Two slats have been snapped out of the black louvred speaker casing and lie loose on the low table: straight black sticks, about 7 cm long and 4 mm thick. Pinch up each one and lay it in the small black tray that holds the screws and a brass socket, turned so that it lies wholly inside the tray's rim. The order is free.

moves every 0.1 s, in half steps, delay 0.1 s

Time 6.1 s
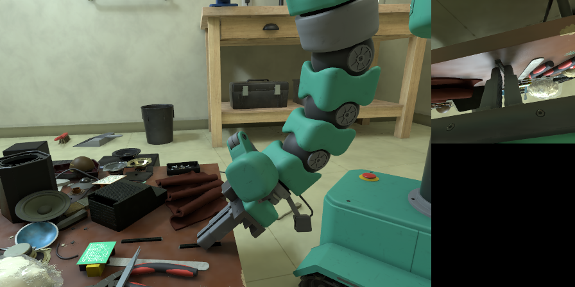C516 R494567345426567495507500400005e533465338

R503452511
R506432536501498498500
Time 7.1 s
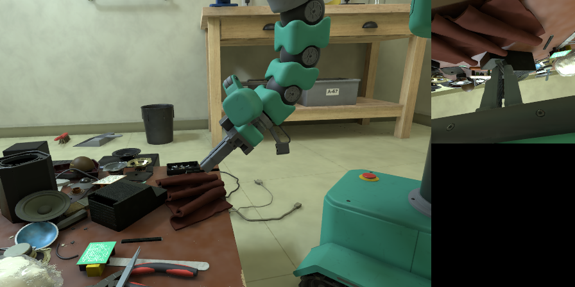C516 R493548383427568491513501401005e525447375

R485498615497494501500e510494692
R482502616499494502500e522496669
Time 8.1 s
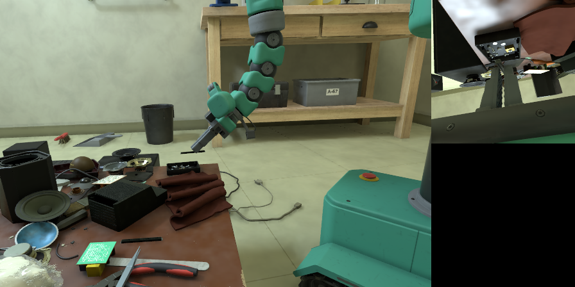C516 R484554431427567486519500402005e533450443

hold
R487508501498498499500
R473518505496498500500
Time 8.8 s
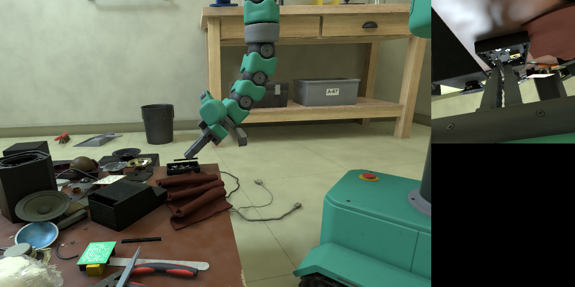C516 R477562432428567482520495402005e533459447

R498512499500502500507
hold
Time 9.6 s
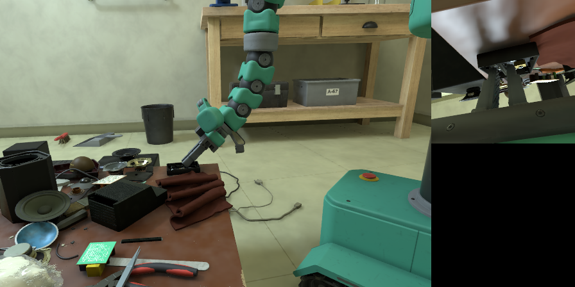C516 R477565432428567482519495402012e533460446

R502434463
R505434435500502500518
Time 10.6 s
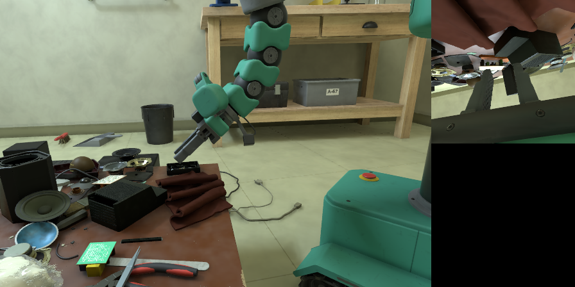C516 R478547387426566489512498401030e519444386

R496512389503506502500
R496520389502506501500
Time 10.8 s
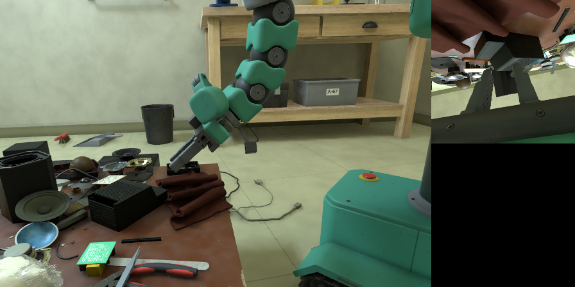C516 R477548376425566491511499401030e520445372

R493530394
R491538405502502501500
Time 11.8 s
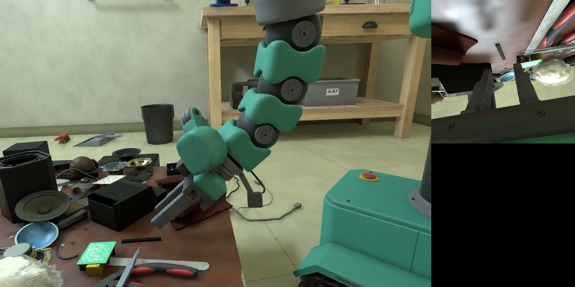C516 R475559349425565494508500400030e523455349

R478520501
R471530501
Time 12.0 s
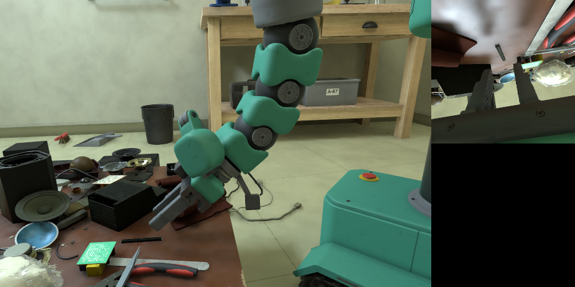C516 R473561350425566494508500400030e522458350

R471532498
R479528499501500498500
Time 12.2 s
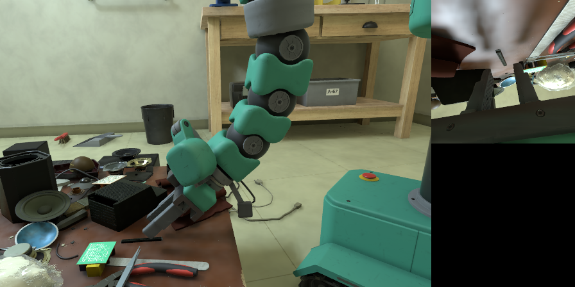C516 R470565349425565494508500400030e520461352

R490522501
hold
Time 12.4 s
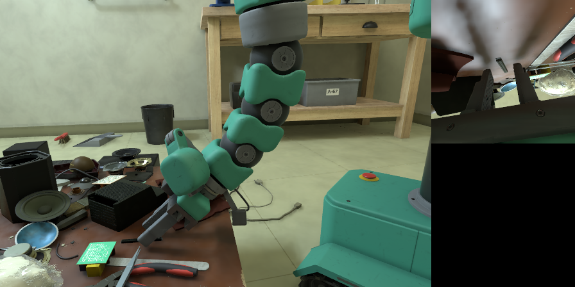C516 R468567349425566495508501400030e520463353

hold
hold
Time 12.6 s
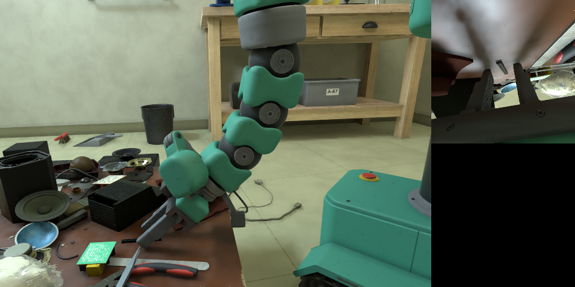C516 R468567349425566494508500400030e520463353

R498502499500500500470
hold
hold
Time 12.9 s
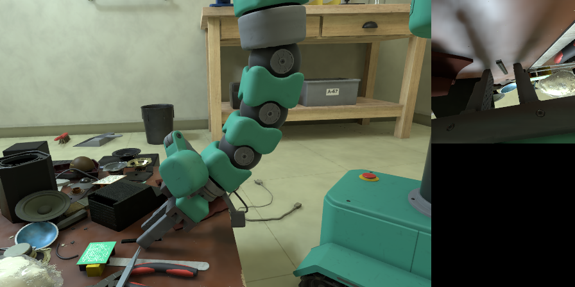C516 R469567349425566494508500400023e520464353

hold
hold
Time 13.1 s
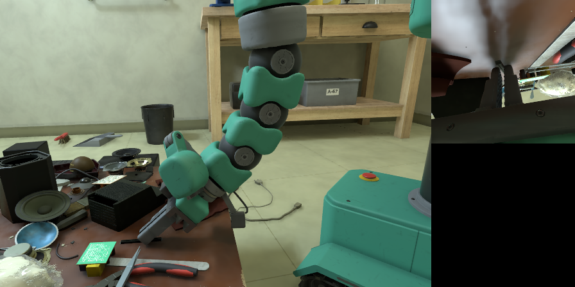C516 R468567349425566494508500400006e520464353

hold
R500480507
R503456514
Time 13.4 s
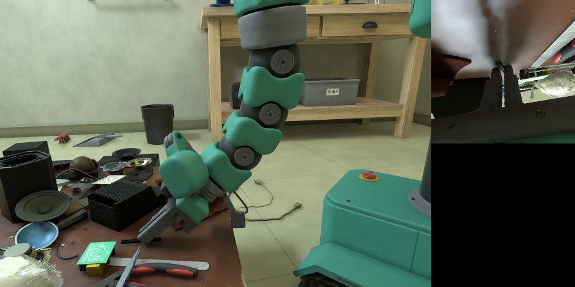C516 R468567349425566494508500400006e520464353

R512434533500500500500
R524430555500498500500
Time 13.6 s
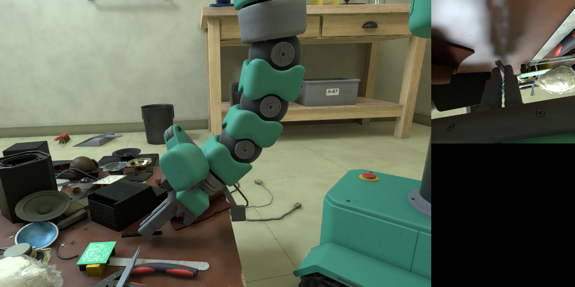C516 R469562351425566494508500400005e519456354

R530438580500496500500
R532456596500496500500
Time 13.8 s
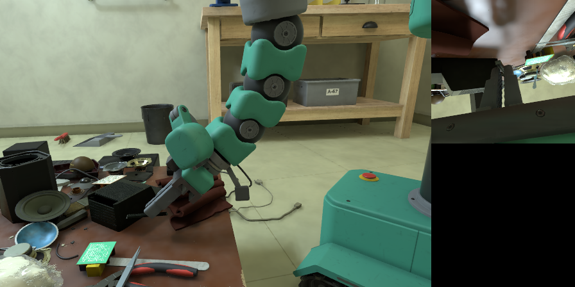C516 R472554358425566493510500400005e519450360

R530470603500496500500
R529478608500496500500
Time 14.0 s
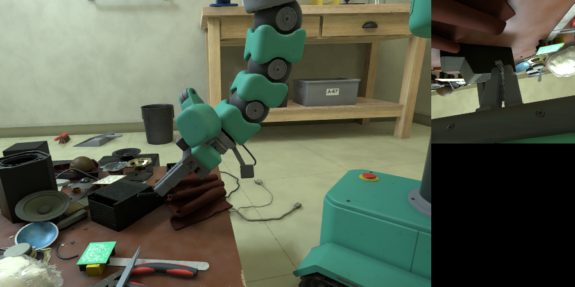C516 R475551368425566492511500401005e519447371

R527486611500496500500
R526492613500494500500
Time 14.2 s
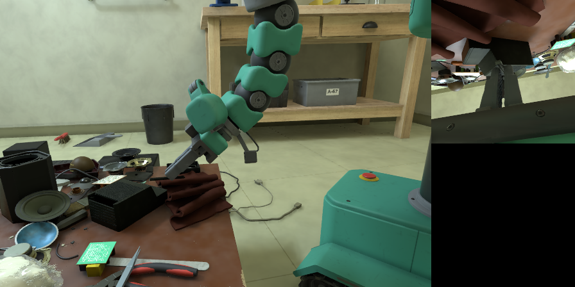C516 R478549380425566491512500401005e519445384

R523496611499494502500
R520500612497494501500
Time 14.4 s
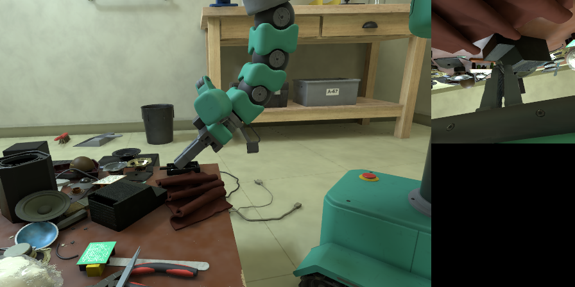C516 R480548392426566489515501401005e521445399

R517504612
R515508611500496500500
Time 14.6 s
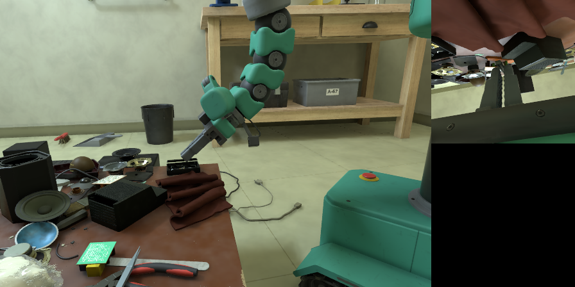C516 R482549403426566487516500401005e524446414

R512514609500496500500
R511520603
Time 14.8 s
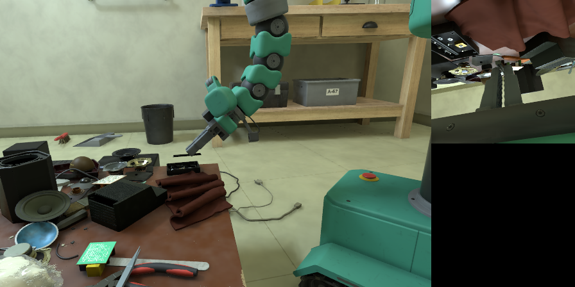C516 R483550415426566487518500402005e528447428

R507520582
R502516560
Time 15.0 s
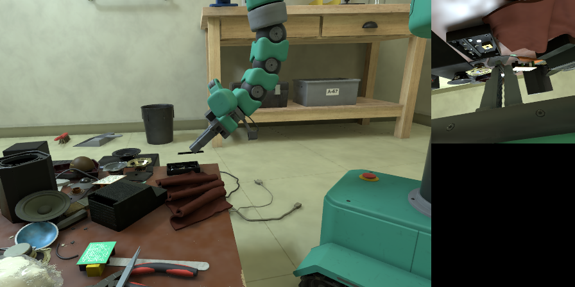C516 R484553426426566486519499402005e533450440

R503508530
R501502510
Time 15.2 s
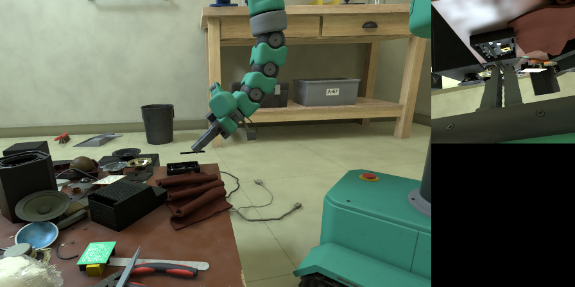C516 R484555431426566486519500402005e535451444

hold
hold
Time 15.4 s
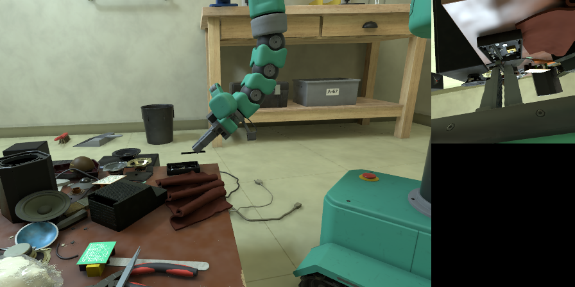C516 R484555431426566486519500402005e535451444

R487504494498500499500
R471514489496498500500
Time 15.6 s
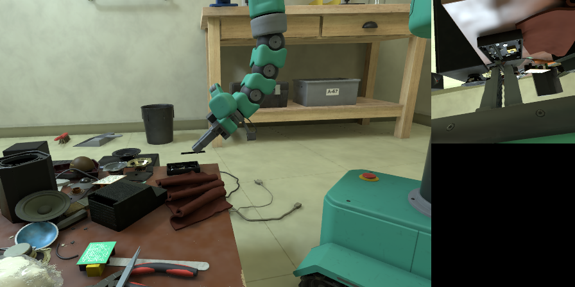C516 R484555431426566486518500402005e535451444

R465526488493498500500
R469534490493500500500
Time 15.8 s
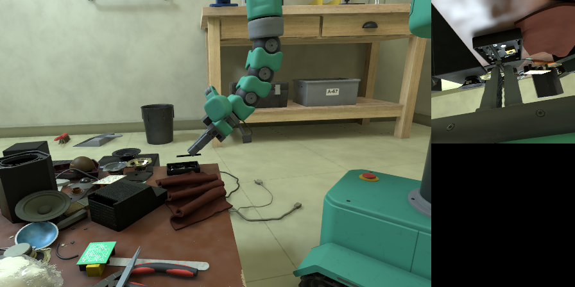C516 R480557430427566484519497402005e534453444

R477532495
R492526497500500500510
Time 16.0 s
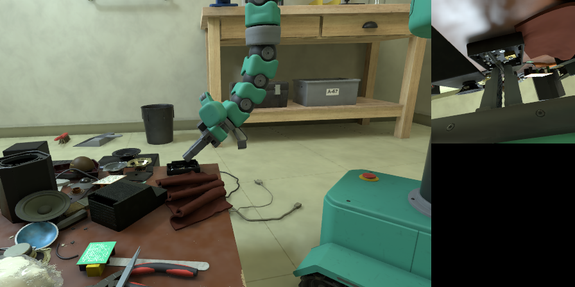C516 R477562429427565482519495402005e534460445

R499512497500500500507
hold
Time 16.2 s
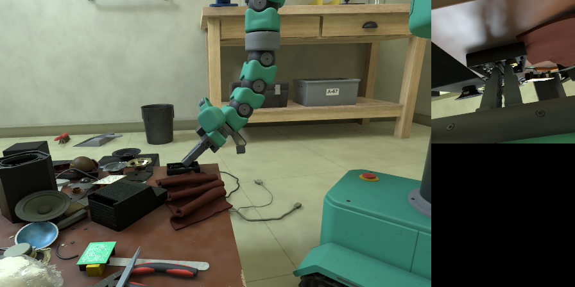C516 R477564429427566482519495402016e534462445

R499496502
hold
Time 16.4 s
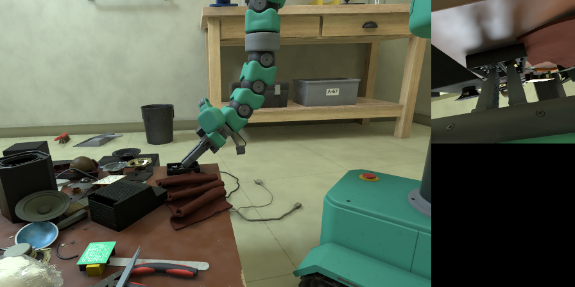C516 R477564429427566482519495402012e534462445

hold
hold
R507476500
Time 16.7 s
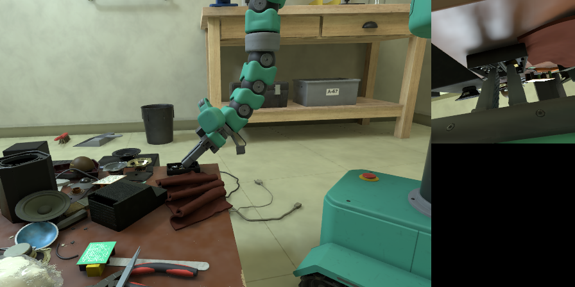C516 R477564429427566482519495402012e534462445

R520456503500500500518
R542446508
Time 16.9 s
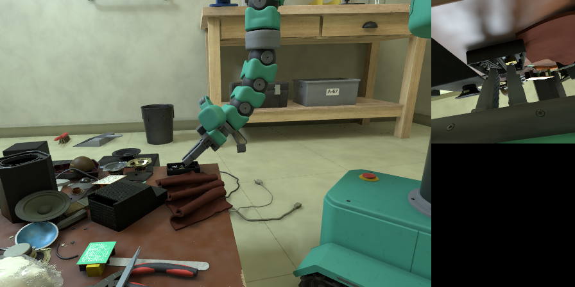C516 R478560429426565482519495402012e534457445

R566452508
R562458510
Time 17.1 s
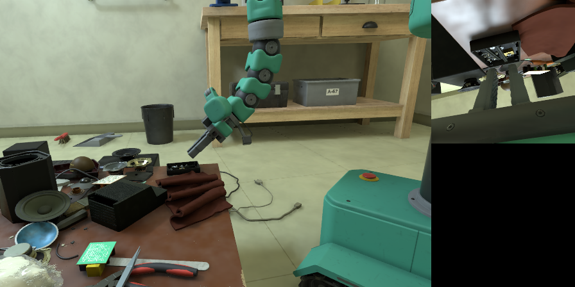C516 R485555431426565483519495402030e535451445

R554474508
R531486503
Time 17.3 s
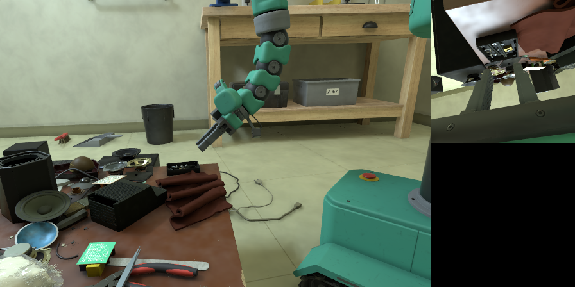C516 R490552432427566482519495402030e538448447

R513494501
hold
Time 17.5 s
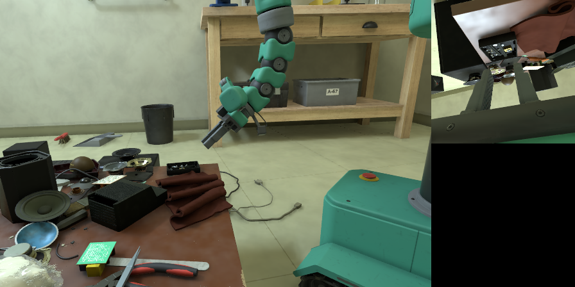C516 R492551432427566482519495402030e538448447

hold
hold
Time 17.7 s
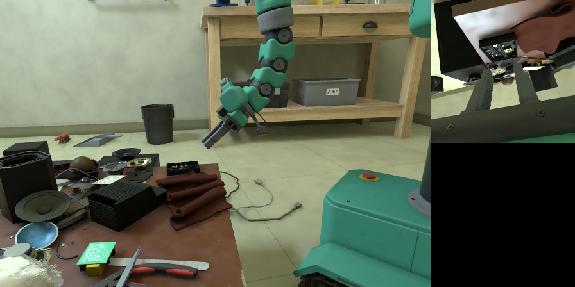C516 R492551432427566482519495402030e538448447

hold
hold
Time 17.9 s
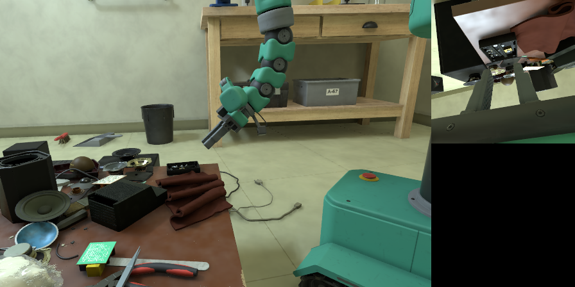C516 R492551432427566482519495402030e538448447

hold
hold
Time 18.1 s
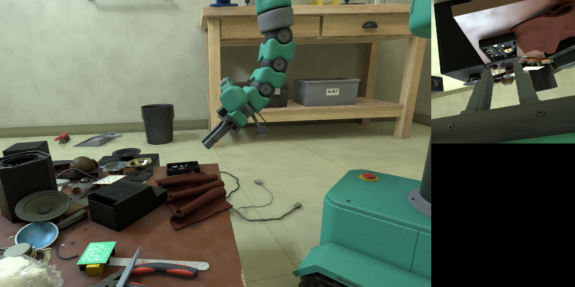C516 R492551432427566482519495402030e538448447

hold
hold
